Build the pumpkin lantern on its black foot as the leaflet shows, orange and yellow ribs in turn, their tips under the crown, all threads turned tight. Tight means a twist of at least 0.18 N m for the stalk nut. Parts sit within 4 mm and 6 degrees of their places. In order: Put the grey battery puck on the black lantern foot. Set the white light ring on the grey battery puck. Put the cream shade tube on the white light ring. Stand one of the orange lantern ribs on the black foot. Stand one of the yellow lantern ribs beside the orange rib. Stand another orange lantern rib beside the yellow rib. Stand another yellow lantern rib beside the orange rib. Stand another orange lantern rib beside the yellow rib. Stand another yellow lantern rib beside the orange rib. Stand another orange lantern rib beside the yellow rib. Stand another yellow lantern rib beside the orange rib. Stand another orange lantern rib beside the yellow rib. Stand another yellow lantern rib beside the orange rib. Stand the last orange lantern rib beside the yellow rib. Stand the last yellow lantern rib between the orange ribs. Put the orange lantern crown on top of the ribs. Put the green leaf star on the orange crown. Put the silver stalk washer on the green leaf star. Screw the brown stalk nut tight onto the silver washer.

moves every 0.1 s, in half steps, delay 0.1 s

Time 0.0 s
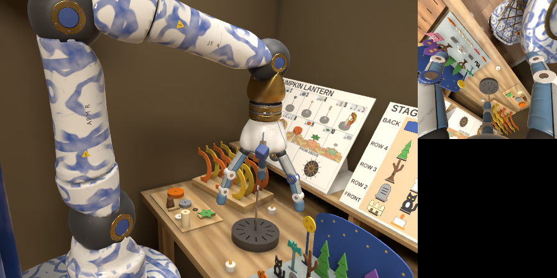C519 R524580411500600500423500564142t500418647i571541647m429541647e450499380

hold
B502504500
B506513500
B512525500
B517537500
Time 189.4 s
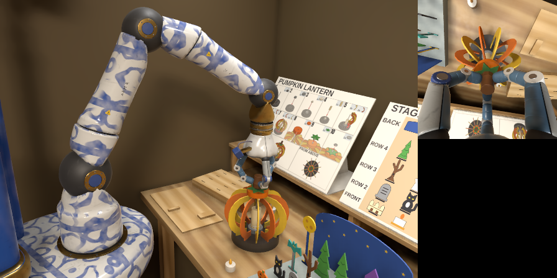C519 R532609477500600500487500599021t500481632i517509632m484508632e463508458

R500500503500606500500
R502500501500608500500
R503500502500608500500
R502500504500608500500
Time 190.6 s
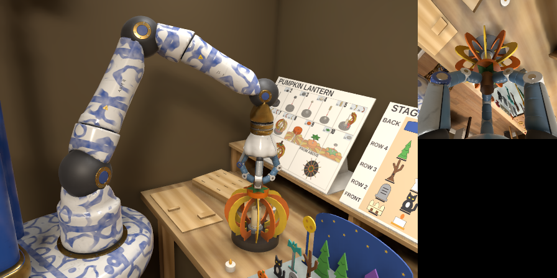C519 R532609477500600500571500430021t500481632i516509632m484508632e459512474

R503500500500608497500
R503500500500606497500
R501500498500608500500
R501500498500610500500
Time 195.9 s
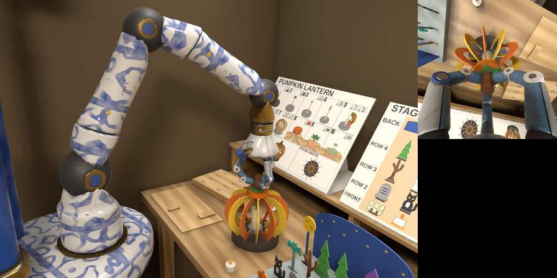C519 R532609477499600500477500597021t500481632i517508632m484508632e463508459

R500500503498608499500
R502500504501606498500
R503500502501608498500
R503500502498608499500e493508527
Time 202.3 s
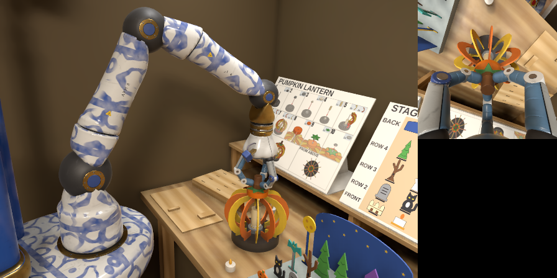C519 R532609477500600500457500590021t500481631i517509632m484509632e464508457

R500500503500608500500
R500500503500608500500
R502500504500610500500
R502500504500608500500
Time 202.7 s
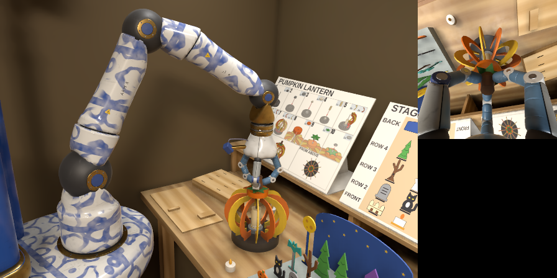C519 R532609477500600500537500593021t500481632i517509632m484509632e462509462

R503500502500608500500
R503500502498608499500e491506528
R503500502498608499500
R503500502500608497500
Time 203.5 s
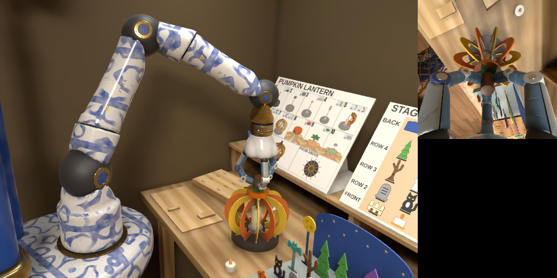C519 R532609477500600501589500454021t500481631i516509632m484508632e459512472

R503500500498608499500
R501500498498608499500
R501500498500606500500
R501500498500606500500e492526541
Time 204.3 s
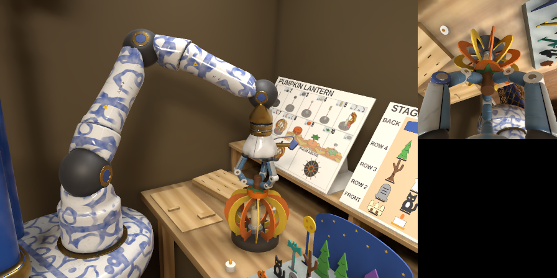C519 R532610477500600500447500415021t500482631i516509632m483509632e456521488

R500500497499550502500t500499500i501500500m499500500
R501500498500494500500t500498500i501501500m499501500
R501500498500444500500t500497500i501501499m498501499
R501500498500412500500t500497500i502502500e503478475
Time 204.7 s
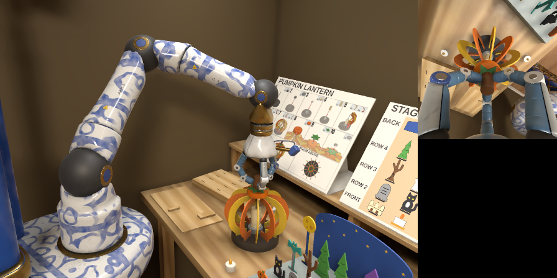C519 R532609477500600500422500438024t500480631i518510633m482509633e456523491

R500500500500396500500t500497500i503502500m497502500
R500500500500392500500
R500500500500392500500i502501500
R502498501500392500500t500499501
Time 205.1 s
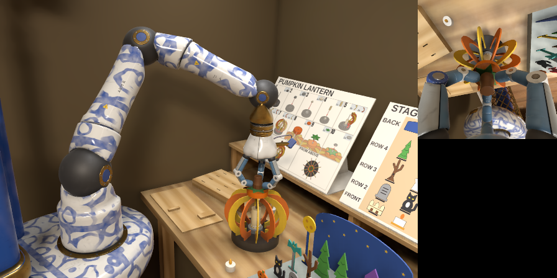C519 R532610477500600500484500401031t500477631i520512633m479511632e457518484

R502498501500392500500t500499501m500501500
R503500500500392500500
R502500501500392500500
R502498501500394500500e506490475
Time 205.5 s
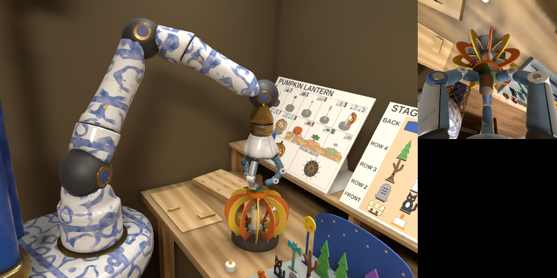C519 R533610477500600500562500422033t500475632i521512633m479512632e459513476

R500498500502394501500
R499500502502392501500
R500500500500392500500
R499498502500392500500
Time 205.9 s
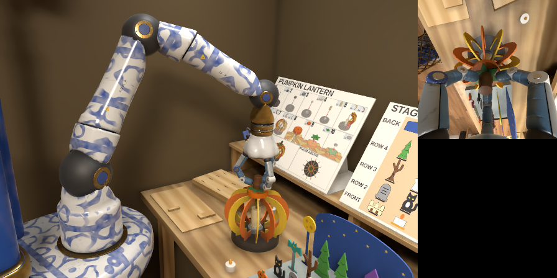C519 R533610478500600501600500492033t500475632i521512633m479512632e460511470

R499500502499392502500
R500500500499394502500
R500500500500392500500
R498498499502392501500
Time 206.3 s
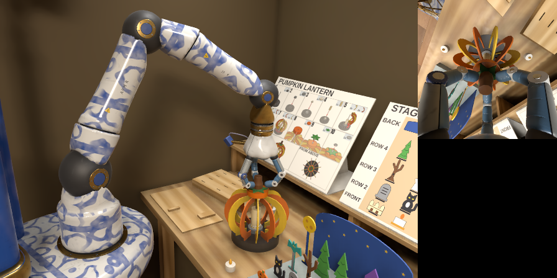C519 R533610478500600500573500568033t500475632i521512633m479512632e462509464

R498498499502394501500
R500500500500392500500e504498488
R498500499500390500500
R497500500500392500500
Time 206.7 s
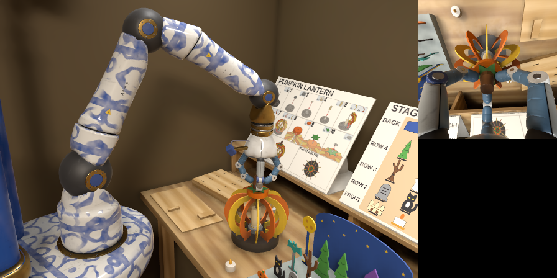C519 R532609478500600500499500600033t500475632i521512633m479512632e463508460

R498500499500392500500
R500500500500392500500
R500500500500392500500
R500500500500392500500
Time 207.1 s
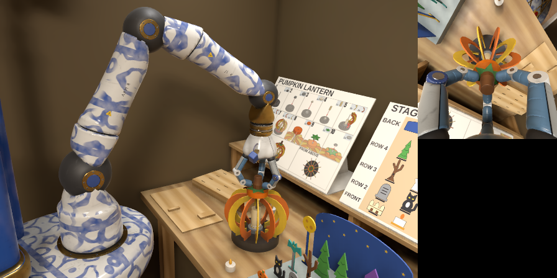C519 R532610478500600500426500567033t500475632i521512633m479512632e464508456

R500500500500400500500
R501498498500414500500
R501498498500440500500
R500500500500470500500
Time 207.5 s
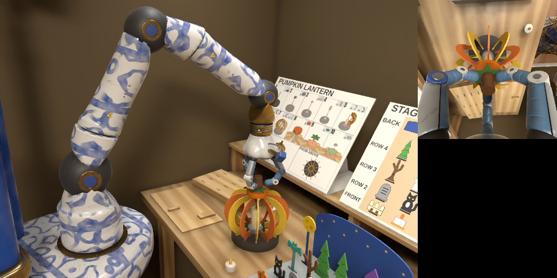C519 R532609477500600500400500499033t500475632i521512633m479512632e465507453

hold
hold
Rt500502500i499499500m501499500
Rt500505500i496497500m504498500
hold
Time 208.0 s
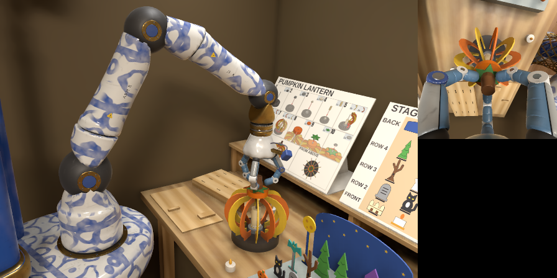C519 R532609477500600500401500485032t500476632i521512633m479512632e465507452

Rt500504500i496498500m504498500
Rt500503500i499500500m504497500
Rt500503500m504497500
R500502500t500503498i493496496m506496496
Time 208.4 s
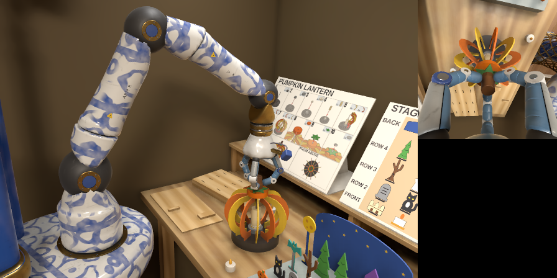C519 R532609477500600500401500486023t500481633i518510633m483510633e465507452

R500506500t500508494i485491490m513493490
R500508500t500510493i483490488m515491488
R500508500t500511493i482490487m517491488
Rt500512492i480489485m518490486
R500508500t500514491i478488483m520489484
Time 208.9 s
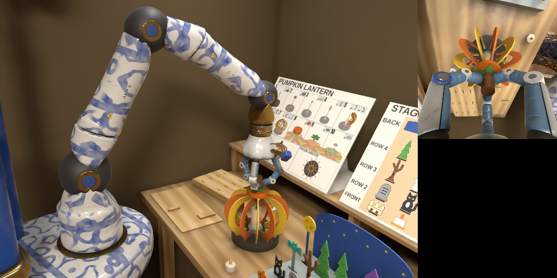C519 R532610477500600500401500486021t500482631i517509632m484509631e466507452

hold
R500508500499518502500
R500508500499542502500
R500510500500568500500
R500508500500594500500
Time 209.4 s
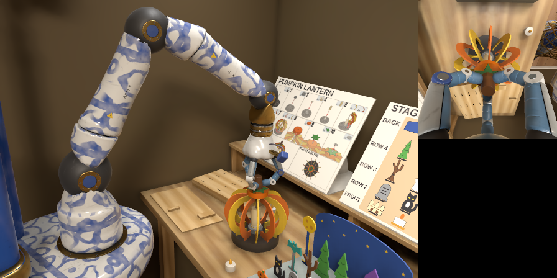C519 R532610477500600500400500507021t500482631i517509632m484509631e466508453

R502508501500606500500
R500508503500608500500
R500508503500608500500
R500510503500608500500
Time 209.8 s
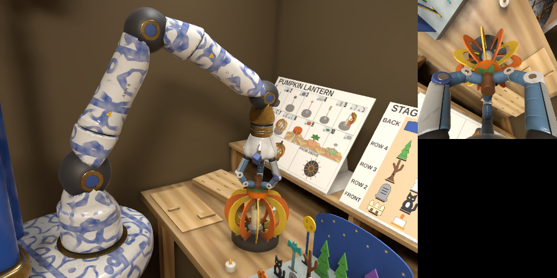C519 R532610477500600500434500575021t500482631i517509632m484509631e465508456

R500510503500592500500
R500508503500566500500
R502508504499554502500
R502508504499554502500
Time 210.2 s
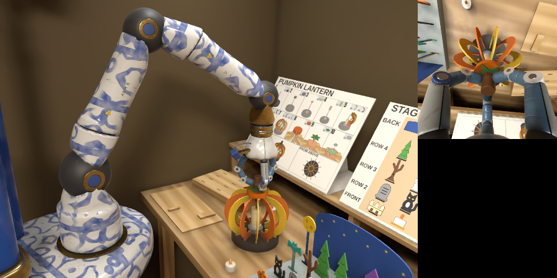C519 R532610477500600501490500600021t500482631i517509632m484509631e464508458

R502510504500554500500
R502510504500552500500
R502508504500552500500
R502508504500554500500
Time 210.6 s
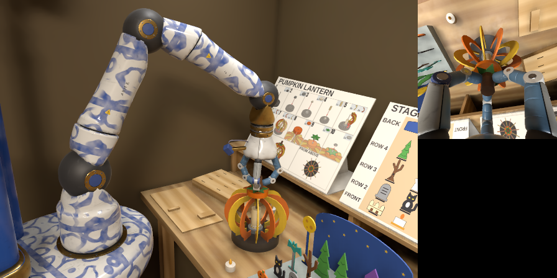C519 R532610477500600500530500595021t500482631i517508632m484509631e463508460

R502508504500554500500
R502508504500552500500
R502508504500552500500i478490484m520490484
R502508504500554500500
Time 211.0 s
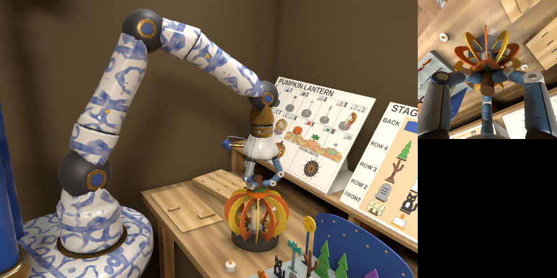C519 R532610477500600501565499576021t500482631i517508632m484508631e463509462

R504508505500554500500
R504508505500552500500
R504510505500552500500
R502510504500552500500
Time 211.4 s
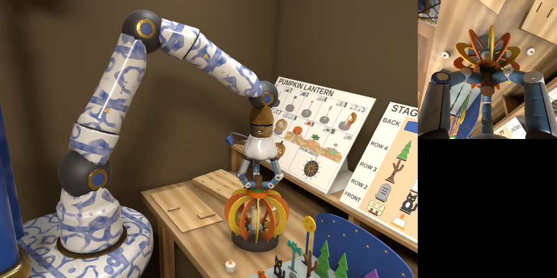C519 R532610477500600501589499545021t500482631i517508632m484508631e462509464

R504508505499554502500
R505508504499554502500
R505510504498552499500
R503510502498552499500
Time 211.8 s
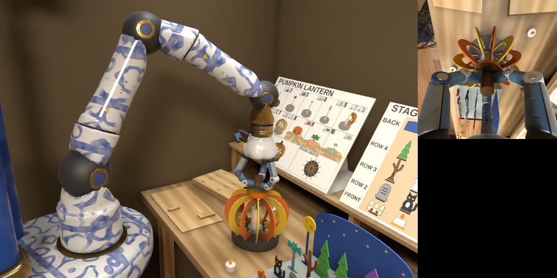C519 R532610477500600500600500507021t500482631i517508631m484508631e462510466

R505508504500554500500
R505508504500554500500
R503508502500554500500
R503510502500552500500
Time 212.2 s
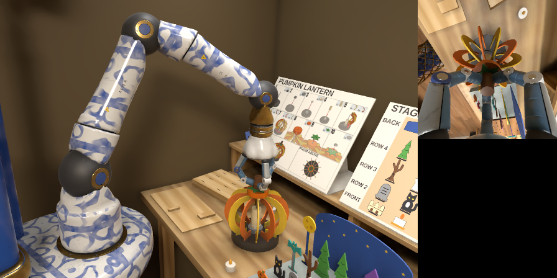C519 R532610477500600500594500467021t500482631i517509632m483508631e461510468

R505508504500554500500
R505508504500554500500
R503508502500552500500m522491483
R503510502500552500500
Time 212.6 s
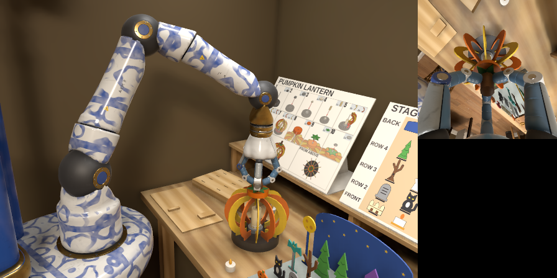C519 R532610477500600500574500433021t500482631i516509632m483508631e460511471

R504508501500554500500
R504508501500554500500
R504508501500554500500
R504508501500552500500
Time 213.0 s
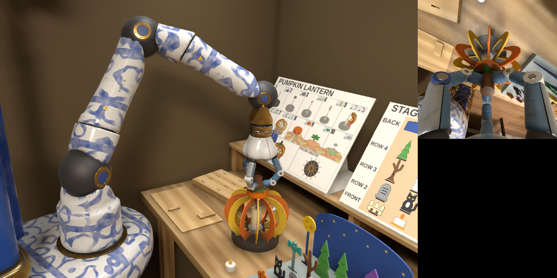C519 R532610477500600500542500409021t500482631i516509631m483508631e459512474

R504508501500552500500
R504508501500554500500
R504508501500554500500
R504508501500554500500
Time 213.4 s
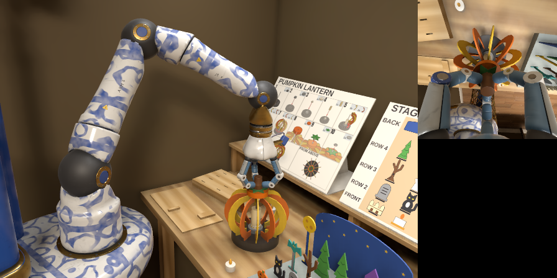C519 R532610477500600500503500400021t500482631i517509632m483508631e458514477

R504510501500552500500
R504508501500552500500m522492483
R504508501499554502500
R503508500500554500500
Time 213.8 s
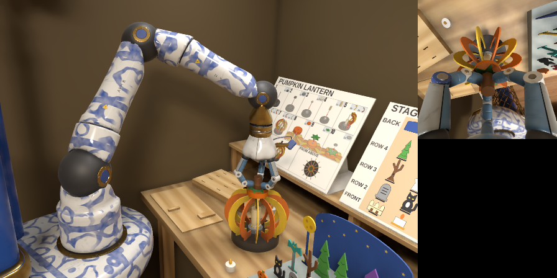C519 R532610477500600500464500407021t500482631i517509632m484509631e457516481

R503508500500552500500
R503508500500552500500
R503508500500536500500
R503508500500514500500
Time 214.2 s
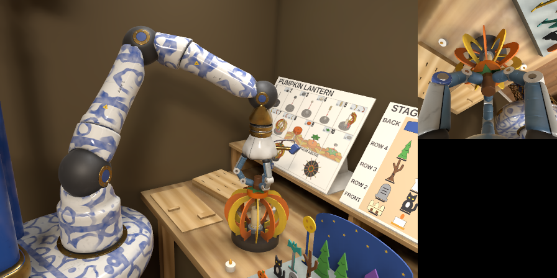C519 R532610478500600500432500426021t500483631i518508632m485511631e457518485

Rt500513491m520488483
hold
R503500500500500500500t500511493i480491487m517489487
R503500500500496500500t500505497i491496495m508495495
R501502498500492500500t500499500i499500500m501500500
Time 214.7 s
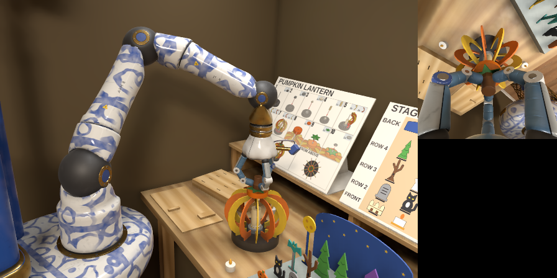C519 R532610478500600500431500428021t500483631i518508632m485511631e457519485

R501502498500492500500i501500500m499501500
Rt500498500i501501500
R503502500500478500500t500498500i502501500m498501500
R503502500500450500500t500496500i503502500m497502500
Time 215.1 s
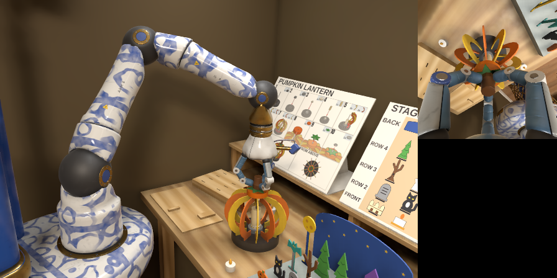C519 R532610477500600500434500425024t500481631i519509632m484512632e457518485

R501500498500422500500m497503500
R501500498500402500500
R502500501500392500500t500499500m499501500
R502500501500390503500t500499501i500501501m499499501
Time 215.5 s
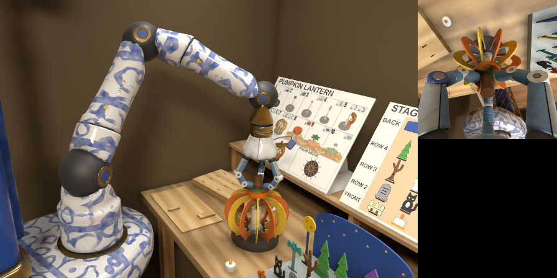C519 R533611477501600500484500401031t500477631i522511632m480514632e458515479

R502500501500390503500t500498501
R502500501500390500500m499499501
R500498500501390498500i500501500m499499500
R500498500502390501500
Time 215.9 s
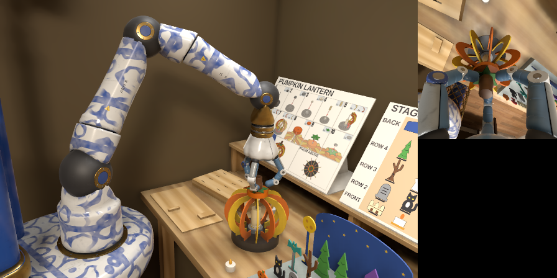C519 R533611478500600500563500422033t500475632i522512633m479513633e460512472

R499500502500388503500e507494480
R500500503500390500500
R502500501500406500500
R500500500500426500500
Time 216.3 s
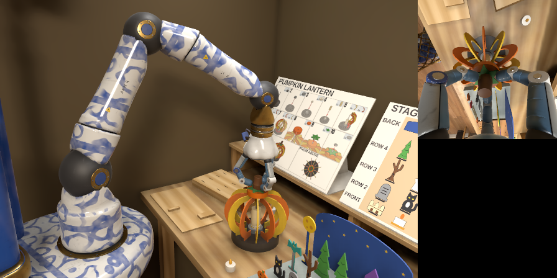C519 R533611478500600500600500495034t500475632i522512633m479513632e462510466

R500500500502456501500
R500500500502484501500
R500500500
hold
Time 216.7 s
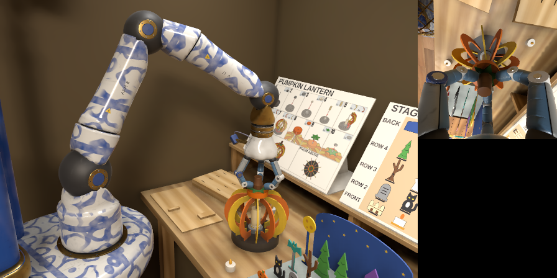C519 R533610478500600501595500531034t500475632i522512633m479513632e463509464

Rt500502500i498499500m501499500
Rt500505500i495498500m504497500
hold
Rt500499500i495497500m504498500
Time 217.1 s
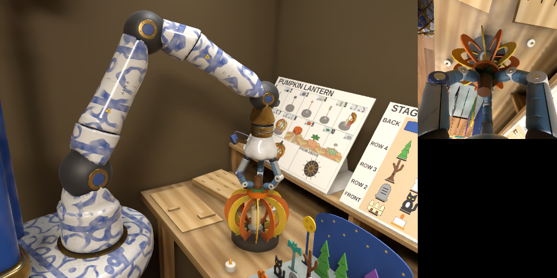C519 R533610478500600501595500531029t500477633i519511633m481511633e462509464

Ri496497500m504498500
R502502501i496497500m500501500
R500506500i495497500m499501500
R500508500i495497500
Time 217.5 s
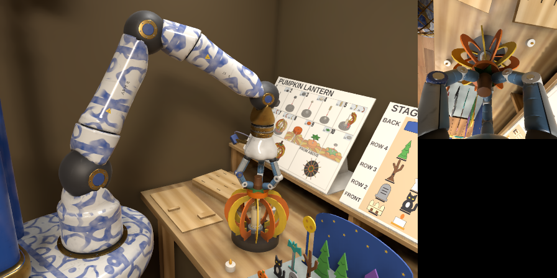C519 R533611478500600501595500531025t500475633i514508633m483510633e463509464

R500508500t500506498i494497496m507496496
R498508499t500511495i489494490m514492491
R500508497t500515492i484491485m518489487
Rt500515491i482489484m519488485
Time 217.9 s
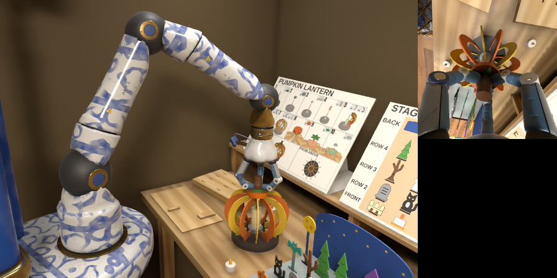C519 R533612478500600501595500531018t500478631i511507631m486509631e463510464

R500506500t500515491i482488484
hold
R500508500i483488485
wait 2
R501508498500518500500
R501508498500540500500
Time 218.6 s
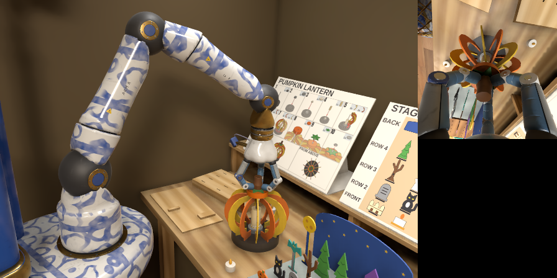C519 R533613478500600500596500529017t500479630i511507630m487510630e463510465

R500508500500550500500
R500508500498552499500
R499508502498542499500i481491486m514485487
R502500501500484500500
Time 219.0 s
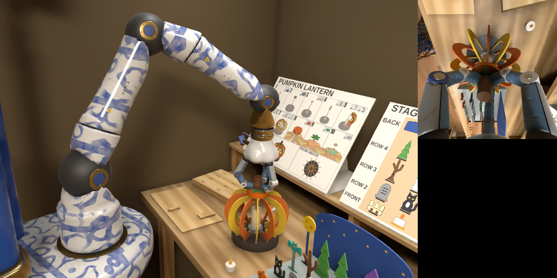C519 R533613478500600500600500494017t500479630i513505630m490511630e463511466

hold
Ri481490485m515486486
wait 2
R500502500
R500504500
R500506500
